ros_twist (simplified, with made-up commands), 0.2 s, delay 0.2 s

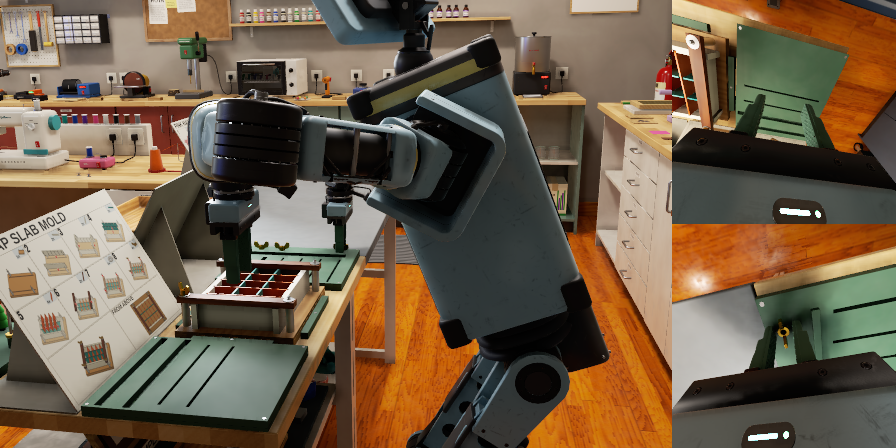R 315 -431 15, 1 0 -100, -1 100 0, 23. L 347 256 183, -1 0 -100, 0 100 0, 50. Base. Camera -27 1306 555, 19 -95 -26, -98 -19 -2

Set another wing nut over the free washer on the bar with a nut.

right_twist: {linear: {x: 0.000, y: 0.000, z: 0.000}, angular: {x: 0.00, y: 0.00, z: 0.00}}
right_gripper: {position: 0.000}
left_twist: {linear: {x: 0.000, y: 0.000, z: 0.000}, angular: {x: 0.00, y: 0.00, z: 0.00}}
left_gripper: {position: 0.050}
cmd_vel: {linear: {x: 0.000, y: 0.000}, angular: {z: 0.00}}
